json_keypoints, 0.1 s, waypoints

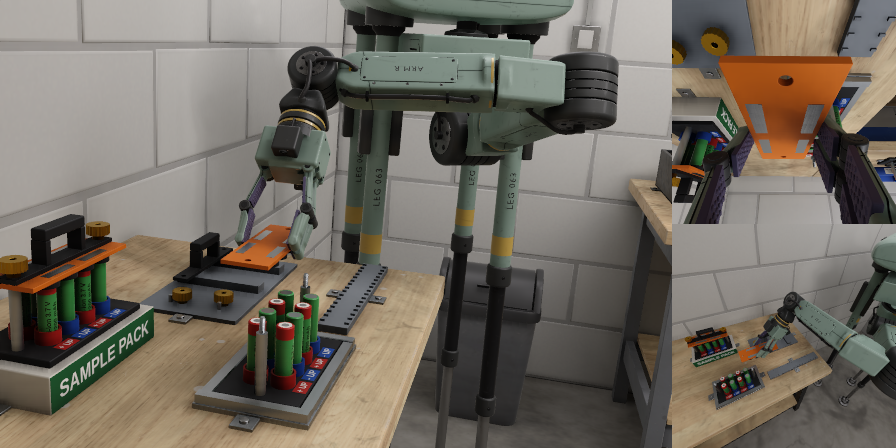R 643 -378 917, 61 -25 -75, 38 93 0, 57. Base. Camera 1518 -432 1165, -96 15 -25, 14 99 6
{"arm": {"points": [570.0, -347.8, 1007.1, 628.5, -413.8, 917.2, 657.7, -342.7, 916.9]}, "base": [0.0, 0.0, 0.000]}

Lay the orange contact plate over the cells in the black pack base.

{"arm": {"points": [655.8, -341.8, 1021.1, 718.1, -402.7, 932.0, 743.4, -340.2, 932.4]}, "base": [0.1, -0.7, -0.001]}
